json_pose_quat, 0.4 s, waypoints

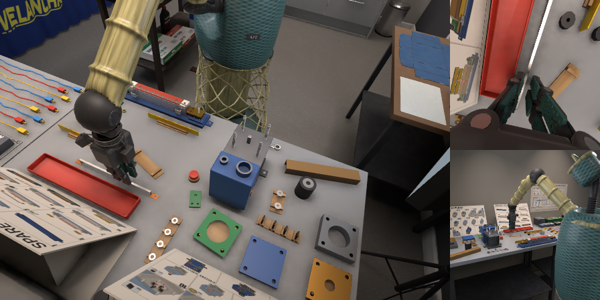R 792 -514 61, 0 0 -100, -82 57 0, 15. Base. Camera 1212 -364 668, -60 18 -78, 19 98 8
{"arm": {"position": [0.792, -0.514, 0.061], "rotation": [0.001, 0.463, -0.886, 0.000], "gripper": 0.015}, "base": [0.000, 0.000, 0.000]}

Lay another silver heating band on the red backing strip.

{"arm": {"position": [0.792, -0.514, 0.035], "rotation": [0.001, 0.459, -0.888, 0.000]}}
